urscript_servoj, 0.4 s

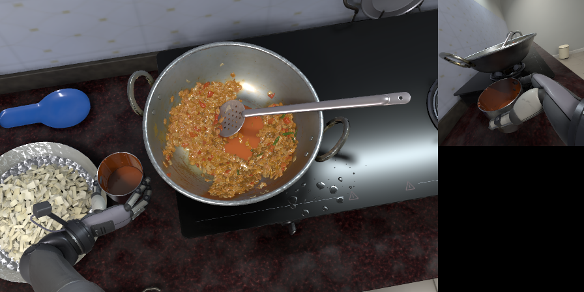R joints 113 7 4 72 100 83 35, 555 -387 160, 47 -80 -38, -86 -51 0, 79, tips 12 -7 104, 17 87 105, 3 82 105, -11 81 102. Torso joints 762. Camera 255 -291 1000, 21 -29 -93, -82 -58 -1
servoj([1.9713, 0.1293, 0.0616, 1.2522, 1.7421, 1.4548, 0.6192])
rq_move(5)
set_thumb([0.012, -0.007, 0.104])
set_index([0.017, 0.087, 0.105])
set_middle([0.003, 0.082, 0.105])
set_ring([-0.011, 0.081, 0.102])
set_torso([0.762])

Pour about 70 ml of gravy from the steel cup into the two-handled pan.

servoj([1.7275, 0.1743, 0.0311, 1.0811, 1.6982, 1.3535, 0.6718])
rq_move(53)
set_thumb([0.013, 0.025, 0.105])
set_index([0.017, 0.075, 0.108])
set_middle([0.004, 0.073, 0.105])
set_ring([-0.010, 0.075, 0.103])
